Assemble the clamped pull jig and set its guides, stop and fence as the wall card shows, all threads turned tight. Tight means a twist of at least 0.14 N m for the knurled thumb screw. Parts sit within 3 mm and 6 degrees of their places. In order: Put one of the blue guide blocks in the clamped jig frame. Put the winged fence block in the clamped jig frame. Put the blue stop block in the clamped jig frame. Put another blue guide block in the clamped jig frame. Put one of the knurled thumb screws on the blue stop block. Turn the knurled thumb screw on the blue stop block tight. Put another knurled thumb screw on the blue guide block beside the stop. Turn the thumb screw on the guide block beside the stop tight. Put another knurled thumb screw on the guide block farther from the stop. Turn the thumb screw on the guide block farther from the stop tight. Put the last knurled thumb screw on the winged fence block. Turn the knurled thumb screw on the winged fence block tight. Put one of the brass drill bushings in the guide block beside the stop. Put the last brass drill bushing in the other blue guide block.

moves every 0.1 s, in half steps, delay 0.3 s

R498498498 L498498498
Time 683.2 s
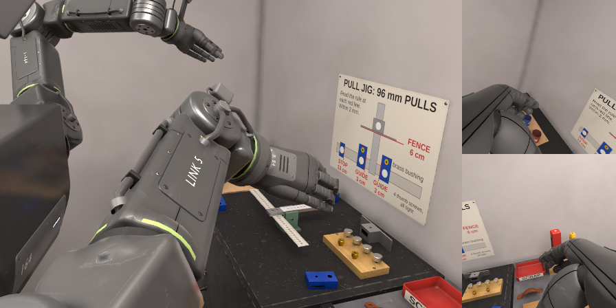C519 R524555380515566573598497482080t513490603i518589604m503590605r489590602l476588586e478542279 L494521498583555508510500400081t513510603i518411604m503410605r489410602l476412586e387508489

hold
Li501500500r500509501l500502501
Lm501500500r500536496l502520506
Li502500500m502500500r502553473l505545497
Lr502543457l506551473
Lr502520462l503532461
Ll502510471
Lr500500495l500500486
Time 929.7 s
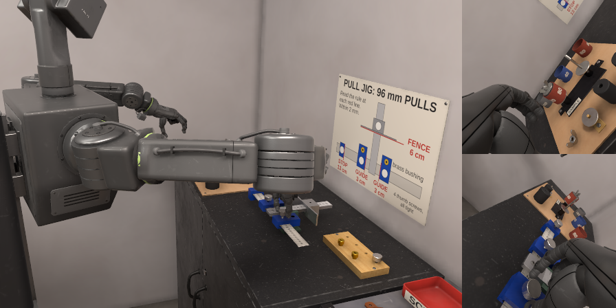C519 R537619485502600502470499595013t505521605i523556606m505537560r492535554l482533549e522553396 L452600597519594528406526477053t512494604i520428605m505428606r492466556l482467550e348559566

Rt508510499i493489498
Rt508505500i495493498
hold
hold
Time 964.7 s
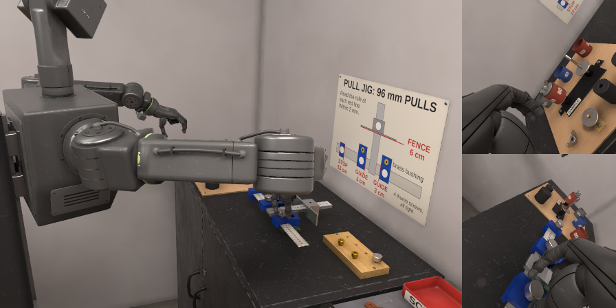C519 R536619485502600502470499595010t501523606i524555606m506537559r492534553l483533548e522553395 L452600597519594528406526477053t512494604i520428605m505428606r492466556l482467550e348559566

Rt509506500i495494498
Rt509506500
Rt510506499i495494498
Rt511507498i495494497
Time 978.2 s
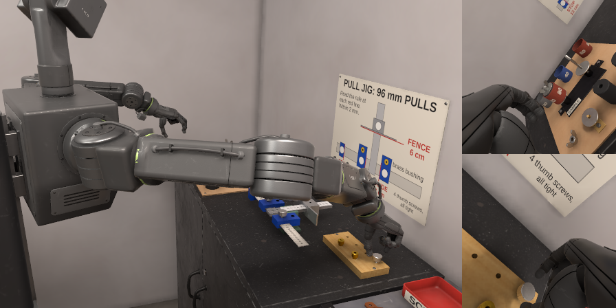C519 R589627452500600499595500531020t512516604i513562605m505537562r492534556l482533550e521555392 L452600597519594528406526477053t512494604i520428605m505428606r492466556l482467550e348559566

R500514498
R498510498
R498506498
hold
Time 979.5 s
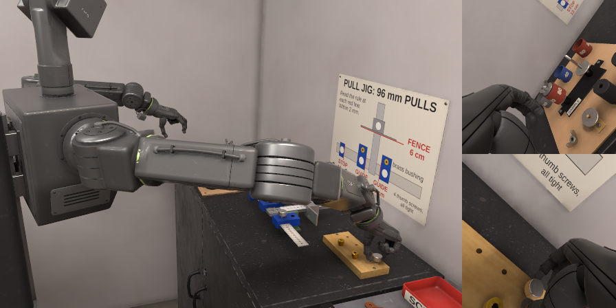C519 R589631452500600500595500530014t513521604i513558605m505537562r492534556l482533550e521556393 L452600597519594528406526477053t512494604i520428605m505428606r492466556l482467550e348559566

Rt500499500i500499500
Rt500505499i500494498m500500499r500500499l501500499
Rt501510497i501490496m500500497r500500497l501500498
Rt501513496i502487496
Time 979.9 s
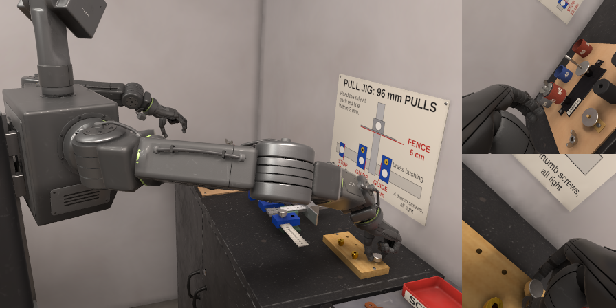C519 R589631452500600500595500530010t513523604i513555606m505537562r492534556l482533550e521556393 L452600597519594528406526477053t512494604i520428605m505428606r492466556l482467550e348559566

Rt501513496m500500497l501500498
Rt501513496i502487496m500500497r500500498l500500498
Rr500500498l500500498
Rm500500497r500500498l500500498
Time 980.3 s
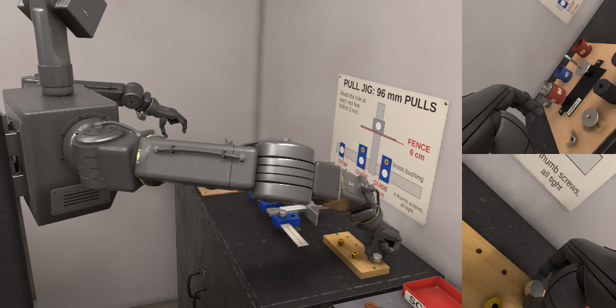C519 R589631452500600500595500530008t513524604i513553605m505537560r492534554l483533549e521556393 L452600597519594528406526477053t512494604i520428605m505428606r492466556l482467550e348559566

Rt501513496i502486495r500500498l500500498
Rm500500498r500500498
Rm500500498r500500498l500501498
R498490498
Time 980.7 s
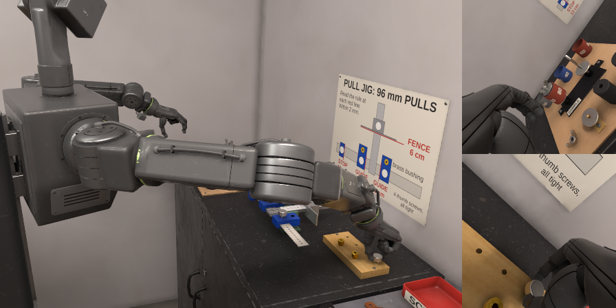C519 R589631452500600500595500530008t513525604i513554605m505537556r492534551l482533546e521556393 L452600597519594528406526477053t512494604i520428605m505428606r492466556l482467550e348559566

R498476498m500501498r499501498
R496460503
R493446507e497474496
R482440527
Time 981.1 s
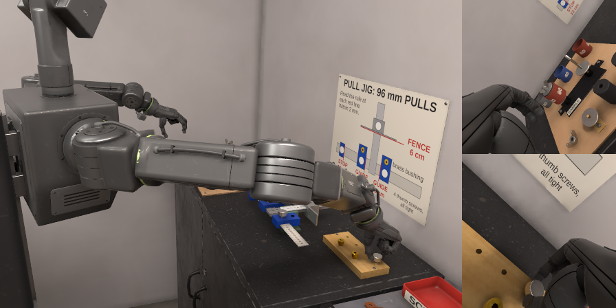C519 R589631452500600500595500530008t513524604i513553605m505537554r492534549l482534544e521556393 L452600597519594528406526477053t512494604i520428605m505428606r492466556l482467550e348559566

R466438554
R448442585r500501499l500501499
R435450607e511470557
R427458620
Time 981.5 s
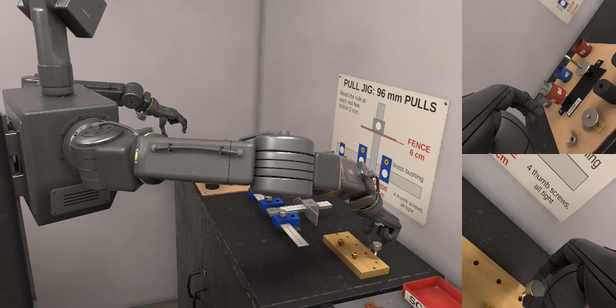C519 R588623455500600500595500530008t513524604i513553605m505538553r491535548l482534544e521553391 L452600597519594528406526477053t512494604i520428605m505428606r492466556l482467550e348559566

R424462625
R422466627
R422470627e505482598
R424476625e499482603
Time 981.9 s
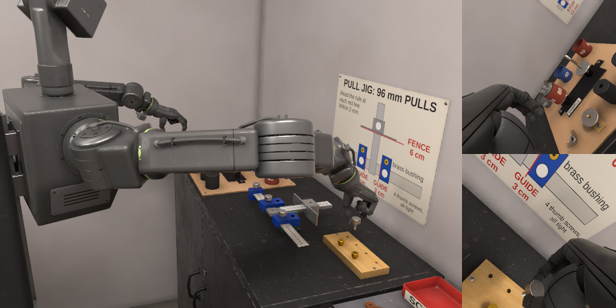C519 R578615471500600500595500530008t513524604i513553605m505538553r491535547l482535543e522548398 L452600597519594528406526477053t512494604i520428605m505428606r492466556l482467550e348559566

R425486621e495488604
R436496601e494498592
R452508572e494506570
R472514541e495506547
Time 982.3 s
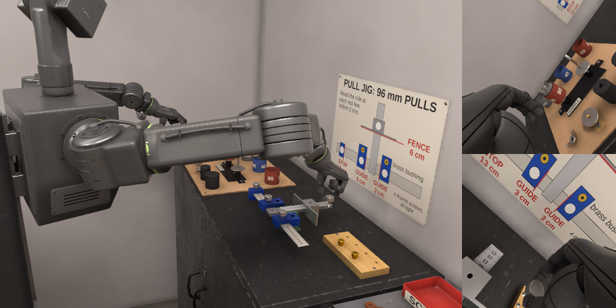C519 R566610492500600500595500530008t513524604i513553605m505538553r491535547l482535543e523545412 L452600597519594528406526477053t512494604i520428605m505428606r492466556l482467550e348559566

R487516518e498508525
R495512505
hold
hold
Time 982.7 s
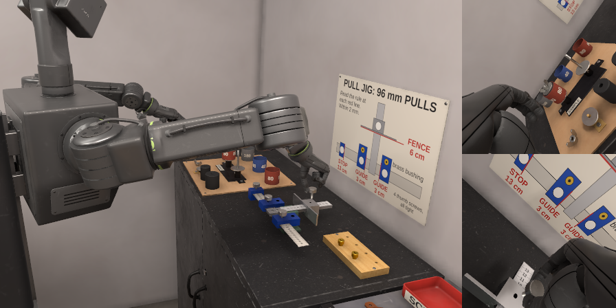C519 R559612504500600500595500530008t513524604i513553605m505538553r491535547l482535543e522545424 L451600598519594528406526477053t512494604i520428605m505428606r492466556l482467550e348559566

hold
hold
hold
R499500496
hold
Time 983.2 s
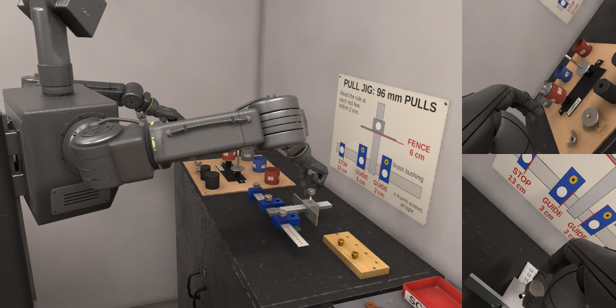C519 R559613505500600500595500530008t513524604i513553605m505538553r491535547l482535543e522546426 L452600598519594528406526477053t512494605i520428605m505428606r492466556l482467550e348558566

R499500494
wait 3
R500498498
Rt500514496r500501500
R500500498
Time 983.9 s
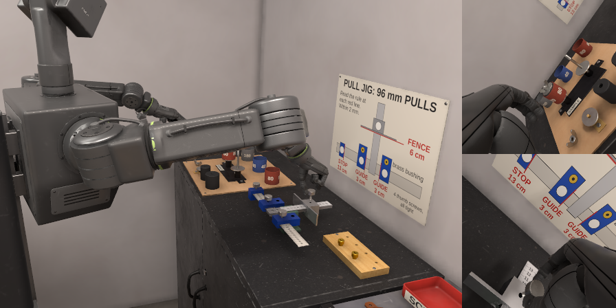C519 R559613504500600500595500530008t513524604i513553605m505538553r491535547l482535543e522546425 L452600598519594528406526477053t512494604i520428605m505428606r492466556l482467550e348558566

R500504498498500500500
R500508498
R500510498
R500510498498500500500
R500510498
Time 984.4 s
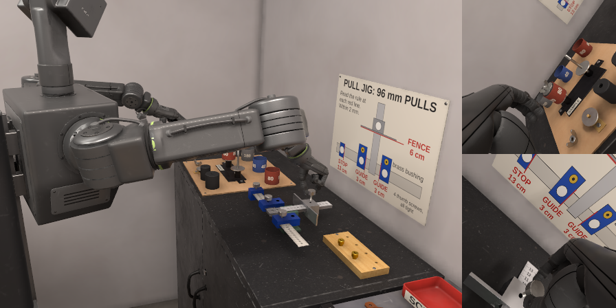C519 R559613505500600500595500530008t512524604i513553605m505538553r492536547l482535543e522546426 L452600598519594528406526477053t512494604i520428605m505428606r492466556l482467550e348558566

R500508498
R499508496
R499506496
R501504494
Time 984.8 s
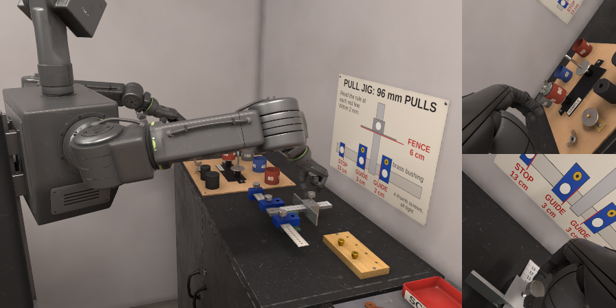C519 R559615505500600499595501530008t511524604i513553605m505538553r492536547l482535543e522547427 L452600598519594528406526477053t512494604i520428605m505428606r492466556l482467550e348558566

hold
hold
R501500496
hold
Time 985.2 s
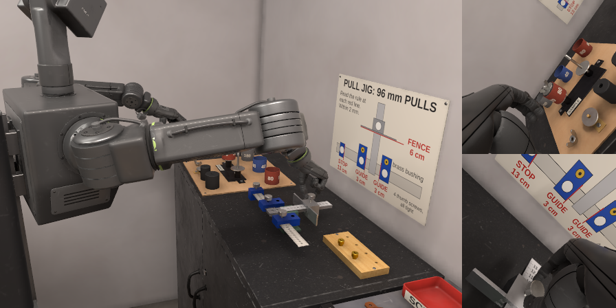C519 R559616505500600498595501530008t511524604i513553605m505538553r492536547l482535543e522547427 L452600598519594528406526477053t512494604i520428605m505428606r492466556l482467550e348558566

hold
Rt501509498i501492498
Rt500499500i500501500m500500501r500500501l500500501
Rt499495500i500505500m500500502r500499502l500499502
Rt496497500i503504500m500500503r500499502
Rt491500500i508501500r500500502
Rt488504500i512496500m500500502l501500501
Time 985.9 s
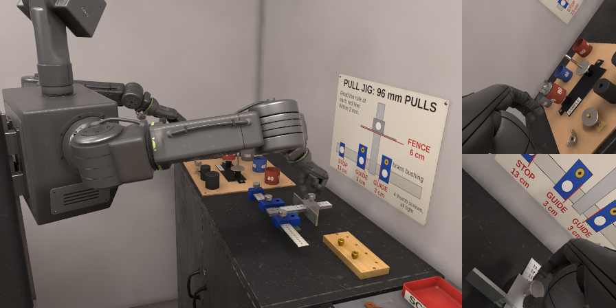C519 R559617505500600499595501530009t512523604i513554605m505538553r492536547l482535543e522548427 L451600598519594528406526477053t512494604i520428605m505428606r492466556l482467550e348558566

Rt489507500i511493500r500500502
Rt496508500i505493500m500500501l500500501
Rt503509499i498491498m500500501l500500501
Rt508510499i494490497
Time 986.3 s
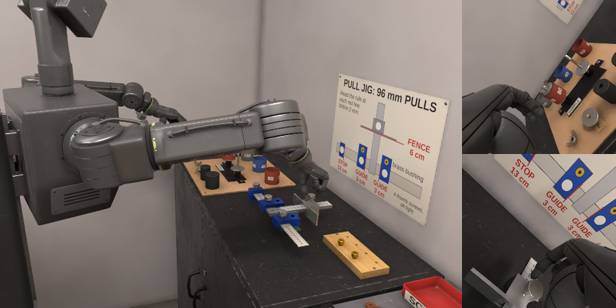C519 R560617504500600498595501530012t503522604i521556605m505538556r492536550l482534545e522548427 L452600598519594528406526477053t512494604i520428605m505428606r492466556l482467550e348558566

Rt510506500
Rt509505500i495493498m500500501
Rt509505499i495494498r500500501l500500501
Rt509506498
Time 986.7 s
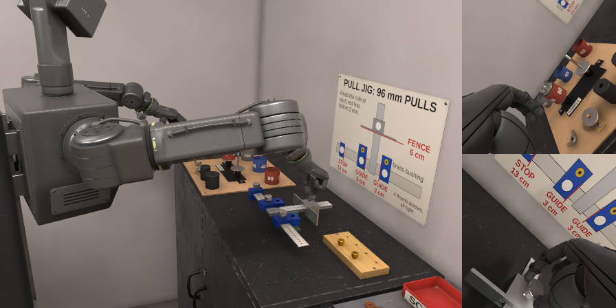C519 R559617504500600498595501530000t500530604i524548604m505538557r492535551l482534546e522548427 L452600598519594528406526477053t512494604i520428605m505428606r492466556l482467550e348558566

Rt510507498i495493497
Rt510508498i495493497
Rt511508497i495493496
Ri495492497
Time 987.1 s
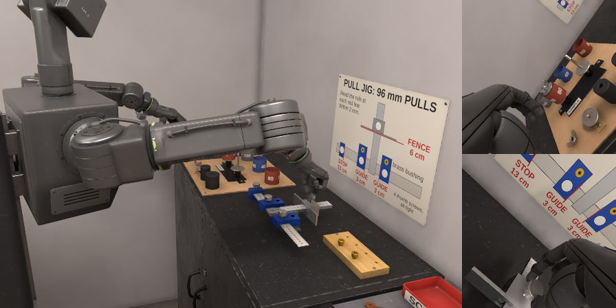C519 R559617504500600499595501530003t503527604i521549605m505538558r492535552l482534547e522548427 L452600598519594528406526477053t512494604i520428605m505428606r492466556l482467550e348558566

Rt509511497
Rt505500500i498501500
Rt503498500i500503500
Rt502496500i499505500
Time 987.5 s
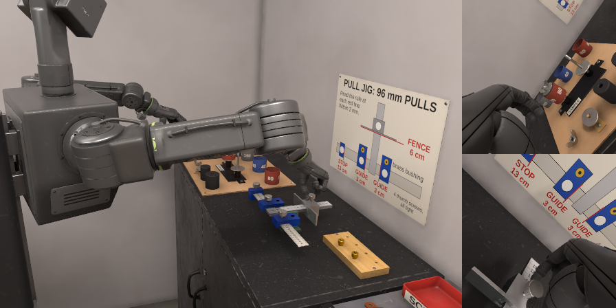C519 R559617504500600499595501530008t508524604i515552605m505538558r492535552l482534547e522548427 L452600598519594528406526477053t512494604i520428605m505428606r492466556l482467550e348558566

Rt500497499i501503499
Rt494499500i506501500
Rt488503500i511497500
Rt486507500i512494500
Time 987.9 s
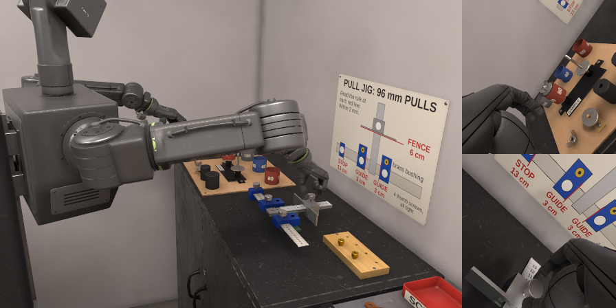C519 R559617504500600499595501530013t512521604i513556605m505538558r492535552l482534547e522548427 L452600598519594528406526477053t512494604i520428605m505428606r492466556l482467550e348558566

Rt491508500i507493500
Rt500509500i501492499
Rt507510499i496490498
Rt509510499i494490497
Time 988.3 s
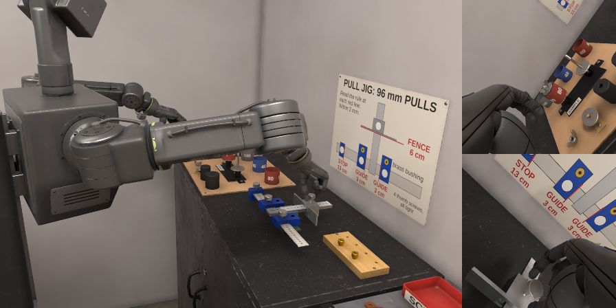C519 R559617504500600498595501530011t501522604i523554605m505538558r492535552l482534547e522548427 L452600598519594528406526477053t512494604i520428605m505428606r492466556l482467550e348558566

Rt509506500i495493498
Rt509505499
Ri496494497
Rt510506498i495493497
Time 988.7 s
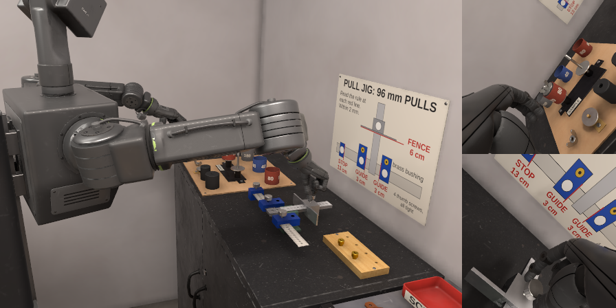C519 R559617504500600499595501530000t501530604i524548605m505538558r492535552l482534547e522548427 L452600598519594528406526477053t512494604i520428605m505428606r492466556l482467550e348558566

Rt510507498i494493497
Rt511508497
Rt510509497i495492497
Rt510510497
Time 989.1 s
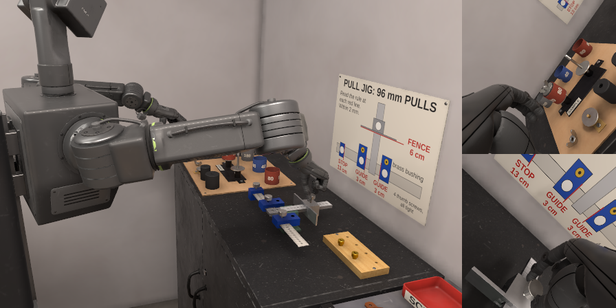C519 R559617504500600499595501530004t503527604i521550605m505538558r492535552l482534547e522548427 L452600598519594528406526477053t512494604i520428605m505428606r492466556l482467550e348558566

hold
Rt504500500i499502500
Rt502497499i499505499
Rt501497499
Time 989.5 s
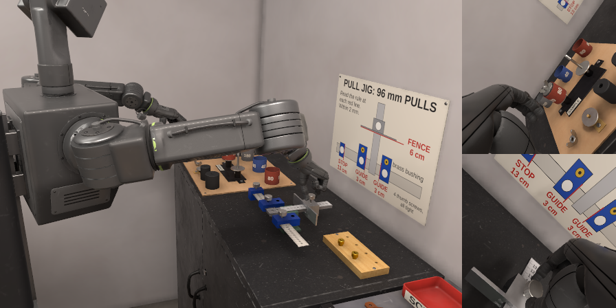C519 R559617504500600499595501530009t509523604i514552605m505538558r492535552l482534547e522548427 L452600598519594528406526477053t512494604i520428605m505428606r492466556l482467550e348558566

Rt496498500i503503500
Rt490501500i509499500
Rt487505500i513495500
Rt489507500i511493500
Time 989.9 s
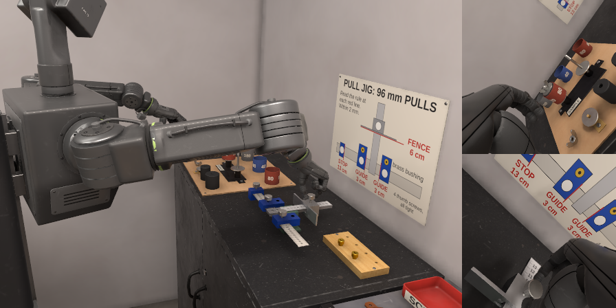C519 R559617504500600499595501530013t512521604i513556604m505538558r492535552l482534547e522548427 L452600598519594528406526477053t512494604i520428605m505428606r492466556l482467550e348558566

Rt496508500i504493500
Rt504510499i497491498
Rt508511499i493489497
Rt509506500i494493498
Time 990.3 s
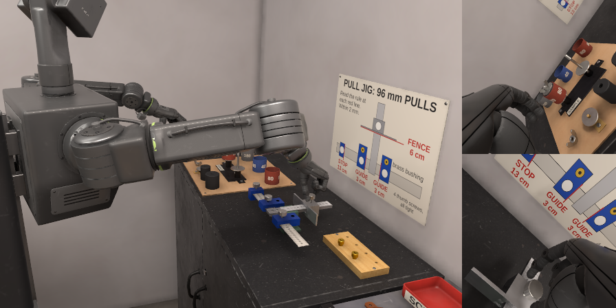C519 R559617504500600498595501530009t499524604i525553605m505538558r492535552l482534547e522548427 L452600598519594528406526477053t512494604i520428605m505428606r492466556l482467550e348558566

Rt509505500
Rt509506499
Rt510506498i496493497
Rt510507498i495493497
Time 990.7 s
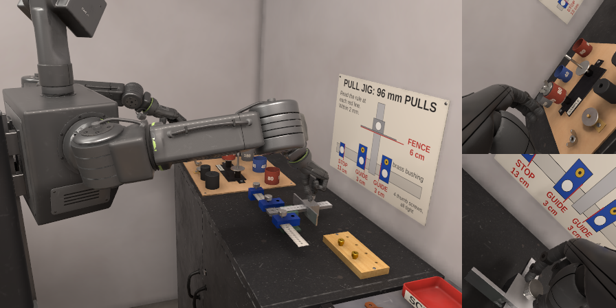C519 R559617504500600499595501530001t500529604i523548605m505538558r492535552l482534547e522548427 L452600598519594528406526477053t512494604i520428605m505428606r492466556l482467550e348558566

Rt511508497i495493496
Rt510509497i495492496
Rt510510497
Ri498491497
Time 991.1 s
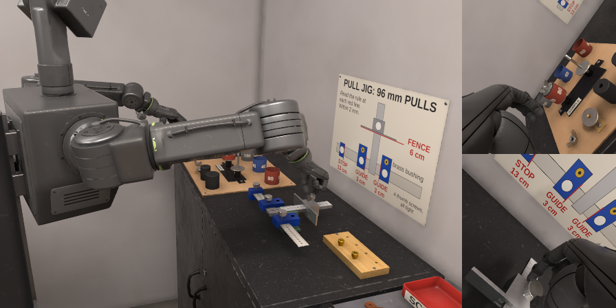C519 R560617504500600499595501530005t504526604i520550605m505538558r492535552l482534547e522548427 L452600598519594528406526477053t512494605i520428605m505428606r492466556l482467550e348558566

Rt504500500i498501500
Rt503498499i499504500
Rt502496500i499505500
Rt498497500i501503500
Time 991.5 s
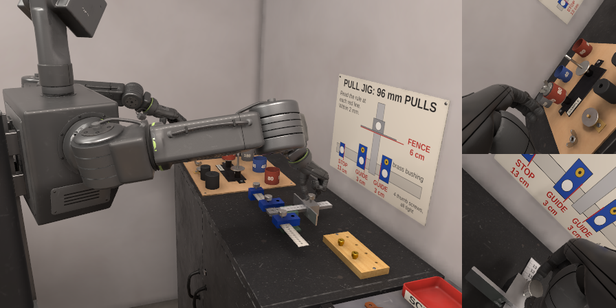C519 R559617504500600499595501530008t510524604i514552605m505538558r492535552l482534547e522548427 L452600598519594528406526477053t512494604i520428605m505428606r492466556l482467550e348558566

Rt492500500i506500500
Rt487504500i511496500
Rt487507500i512494500
Rt493508500i507493500
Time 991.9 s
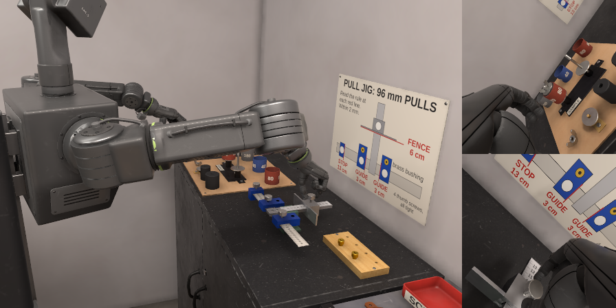C519 R559617504500600499595501530014t512520604i513557605m505538558r492535552l482534547e522548427 L452600598519594528406526477053t512494604i520428605m505428606r492466556l482467550e348558566

Rt502509499i500492498
Rt508510499i495490498
Rt509509498i494490497
Rt508504500i495493498
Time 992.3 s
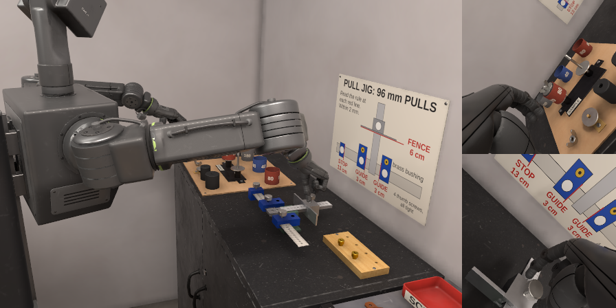C519 R559617504500600498595501530006t497525605i526552605m505538558r492535552l482534547e522548427 L452600598519594528406526477053t512494604i520428605m505428606r492466556l482467550e348558566

Rt509504499i496494497
Ri495494497
Rt510506498i495494497
Rt510507498i495493497
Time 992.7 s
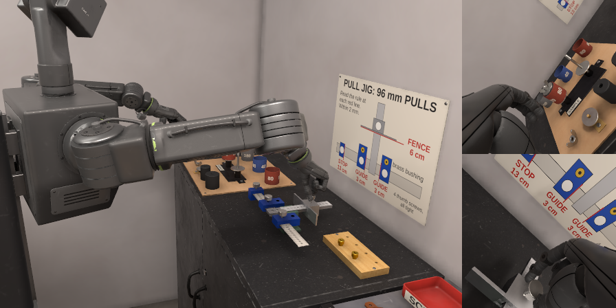C519 R559617504500600499595501530000t501530604i523548605m505538558r492535552l482534547e522548427 L452600598519594528406526477053t512494604i520428605m505428606r492466556l482467550e348558566

Rt510508498i495493497
Rt510509497
Rt509510497
Rt508511497i499491497
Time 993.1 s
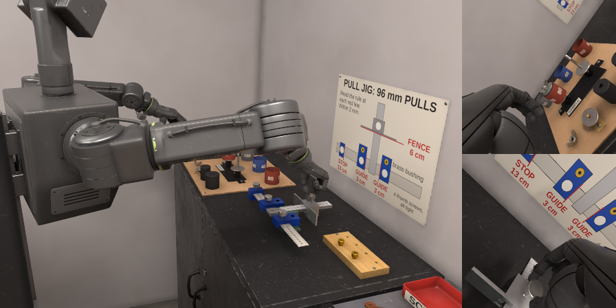C519 R559617504500600499595501530006t505526604i519551605m505538558r492535552l482534547e522548427 L452600598519594528406526477053t512494604i520428605m505428606r492466556l482467550e348558566

Rt503499500i498502500
Rt502496500i498505500
Rt501496500i500505500
Rt495498500i504502500
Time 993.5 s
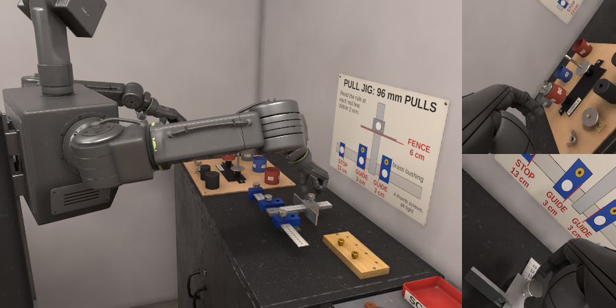C519 R559617504500600499595501530008t511524604i514552605m505538558r492535552l482534547e522548427 L452600597519594528406526477053t512494605i520428605m505428606r492466556l482467550e348558566

Rt489502500i510498500
Rt486506500i512494500
Rt490508499i509493499
Rt498509499i503493499
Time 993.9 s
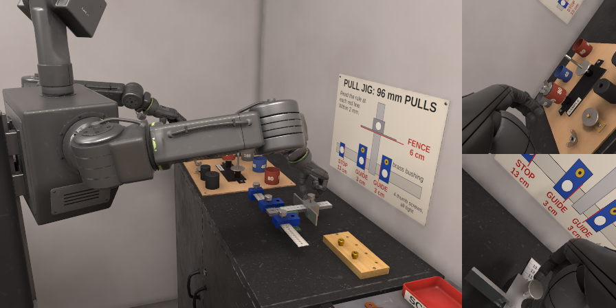C519 R559617505500600498595501530015t511520604i514557605m505538558r492535552l482534547e522548427 L452600598519594528406526477053t512494604i520428605m505428606r492466556l482467550e348558566

Rt506510499i497491498
Rt509510499i494490497
Rt509505500i495493498
hold
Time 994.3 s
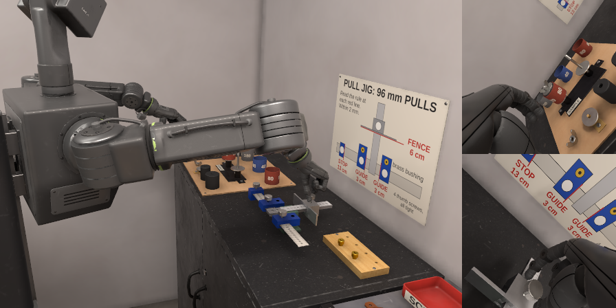C519 R559617504500600498595501530004t498527604i526550605m505538558r492535552l482534547e522548427 L452600598519594528406526477053t512494604i520428605m505428606r492466556l482467550e348558566

Rt509505499i495494497
Rt510506498
Rt510507498i495493497
Rt510508497i495493497
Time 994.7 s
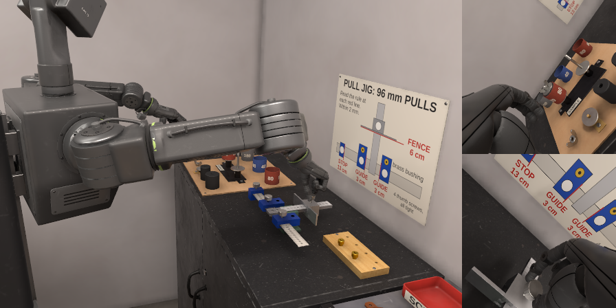C519 R559617504500600499595501530001t501529604i523549605m505538558r492535552l482534547e522548427 L452600598519594528406526477053t512494604i520428605m505428606r492466556l482467550e348558566

Rt510509497i495492497
Rt510510497
hold
Rt504500500i498501500
